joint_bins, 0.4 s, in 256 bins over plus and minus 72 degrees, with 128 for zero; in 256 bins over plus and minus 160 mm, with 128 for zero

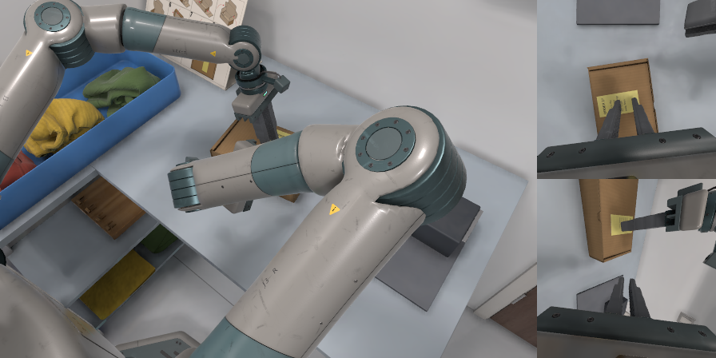R joints 124 17 -119 136 -123 93 39, 586 -116 192, 81 -22 -55, 56 -4 83, 12. L joints 110 14 -113 78 -61 67 -31, 687 -1 114, 2 -20 -98, -100 -7 -1, 25. Torso joints 564. Base. Camera 157 -362 828, 49 34 -81, 54 -84 -3

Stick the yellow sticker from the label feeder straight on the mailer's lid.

128 129 129 128 129 128 127 25 125 128 126 130 125 124 130 51 128 128 128 128
